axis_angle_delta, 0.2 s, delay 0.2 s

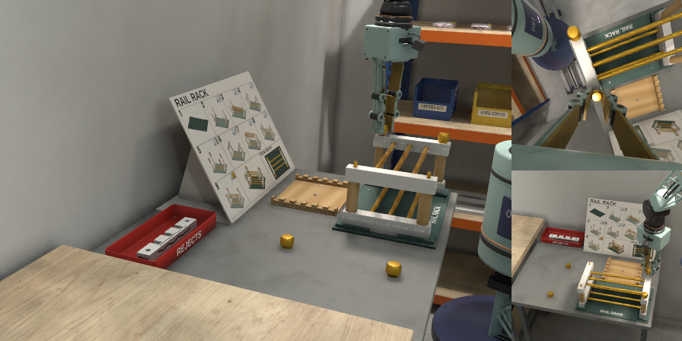R 448 -279 971, 0 0 -100, 99 -12 0, 26. Base. Camera 1700 452 1316, -69 -65 -32, -69 72 3

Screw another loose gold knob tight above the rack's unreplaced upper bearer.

position: 0.0 0.0 0.0; rotation: 0.00 0.00 -1.00 39.0; gripper: 1.5
base: 0.0 0.0 0.0
